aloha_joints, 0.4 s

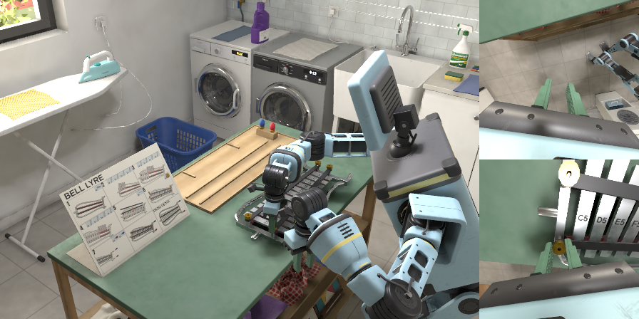R joints 116 -1 -82 74 -95 97 -99, 513 68 64, 0 -1 -100, -12 -99 1, 24. L joints 120 74 -62 116 -76 115 -8, 400 388 197, 1 -1 -100, -80 -59 0, 29. Torso joints 378. Base. Camera 408 1421 1145, 14 -85 -51, -99 -16 0
[2.098, 1.294, -1.081, 2.031, -1.323, 2.009, -0.139, 0.26, 2.033, -0.016, -1.435, 1.291, -1.655, 1.694, -1.719, 0.22, 0.378, 0.000, 0.000, 0.000]

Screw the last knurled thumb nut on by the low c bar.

[2.098, 1.294, -1.081, 2.031, -1.323, 2.009, -0.139, 0.26, 2.031, -0.021, -1.438, 1.282, -1.656, 1.693, -1.723, 0.16, 0.378, 0.000, 0.000, 0.000]
